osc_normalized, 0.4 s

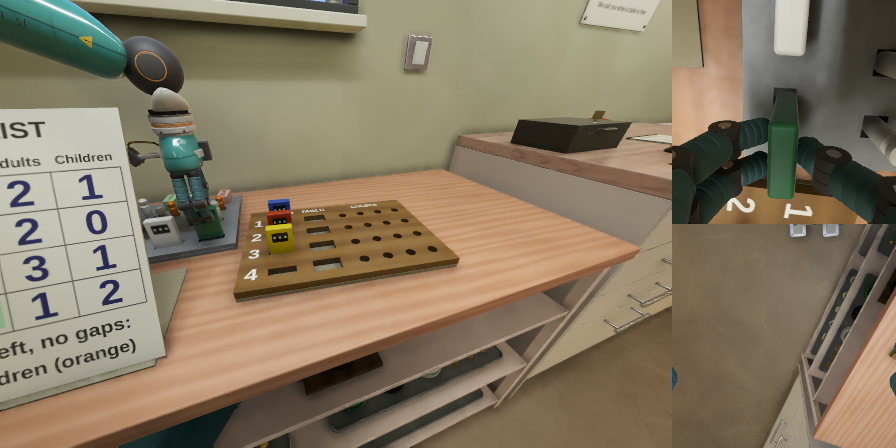R 318 -192 1294, 0 0 -100, 0 100 0, 126, tips 0 -75 146, 12 74 147, -12 74 147. L 257 526 854, 1 -1 -100, 44 90 0, 11, tips 0 14 145, 12 -14 146, -12 -14 146. Base. Head 46 30. Camera 171 65 1060, 60 62 -51, 72 -70 0

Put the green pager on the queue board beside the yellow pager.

[0.000, 0.000, 0.000, 0.000, 0.000, 0.000, -1.00, 0.000, 0.000, 0.000, 0.000, 0.000, 0.000, 0.000, 0.000, 0.000, 0.035, -0.136, 0.458, 0.000, -0.006, -0.028, 1.00, 0.000, 0.000, 0.000, 0.000, 0.000, 0.000, 0.000, 0.000, 0.000, 0.000, 0.000, 0.000, 0.000, 0.000]
